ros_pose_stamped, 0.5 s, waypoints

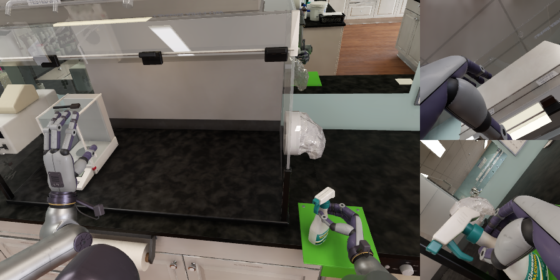R 563 -398 147, 65 76 -1, 76 -65 0, 25, tips 18 31 135, 24 72 137, 5 74 137, -14 80 133. L 451 265 522, 96 -5 27, 27 -1 -96, 106, tips 17 12 136, 28 -115 137, 6 -116 138, -18 -116 134. Camera -121 -176 896, 81 16 -56, 13 -99 -9
right_pose: {position: {x: 0.5630, y: -0.3980, z: 0.1468}, orientation: {x: -0.644, y: -0.298, z: -0.641, w: 0.293}}
right_gripper: {position: 0.0250}
right_thumb: {thumb_x: 0.0177, thumb_y: 0.0313, thumb_z: 0.1355}
right_index: {index_x: 0.0243, index_y: 0.0719, index_z: 0.1372}
right_middle: {middle_x: 0.0055, middle_y: 0.0737, middle_z: 0.1374}
right_ring: {ring_x: -0.0144, ring_y: 0.0801, ring_z: 0.1333}
left_pose: {position: {x: 0.4512, y: 0.2648, z: 0.5219}, orientation: {x: -0.417, y: 0.439, z: -0.576, w: 0.549}}
left_gripper: {position: 0.1056}
left_thumb: {thumb_x: 0.0166, thumb_y: 0.0123, thumb_z: 0.1356}
left_index: {index_x: 0.0284, index_y: -0.1147, index_z: 0.1373}
left_middle: {middle_x: 0.0055, middle_y: -0.1162, middle_z: 0.1380}
left_ring: {ring_x: -0.0176, ring_y: -0.1161, ring_z: 0.1340}

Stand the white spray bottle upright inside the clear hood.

right_pose: {position: {x: 0.5630, y: -0.3981, z: 0.1468}, orientation: {x: -0.644, y: -0.298, z: -0.641, w: 0.293}}
right_gripper: {position: 0.0077}
right_thumb: {thumb_x: 0.0191, thumb_y: 0.0508, thumb_z: 0.1297}
right_index: {index_x: 0.0231, index_y: 0.0557, index_z: 0.1334}
right_middle: {middle_x: 0.0055, middle_y: 0.0623, middle_z: 0.1345}
right_ring: {ring_x: -0.0142, ring_y: 0.0755, ring_z: 0.1333}
left_thumb: {thumb_x: 0.0165, thumb_y: 0.0121, thumb_z: 0.1358}
left_index: {index_x: 0.0284, index_y: -0.1148, index_z: 0.1369}
left_middle: {middle_x: 0.0055, middle_y: -0.1168, middle_z: 0.1373}
left_ring: {ring_x: -0.0173, ring_y: -0.1167, ring_z: 0.1340}
